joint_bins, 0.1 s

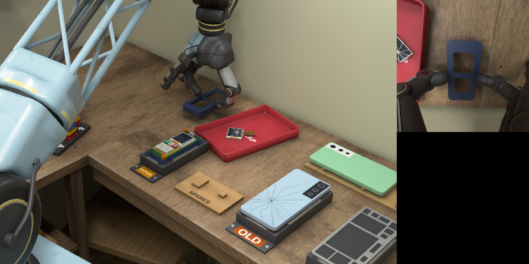R joints -7 59 13 68 -12 55 -60, 879 207 32, 0 2 -100, 16 99 2, 47, tips 0 -36 158, 30 114 165, 0 34 161, -30 114 166. Torso joints 476. Camera -268 -545 806, 70 47 -53, 57 -82 2

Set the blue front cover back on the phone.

128 128 128 128 128 128 128 53 128 128 128 128 128 128 128 128 128 128 128 128 128
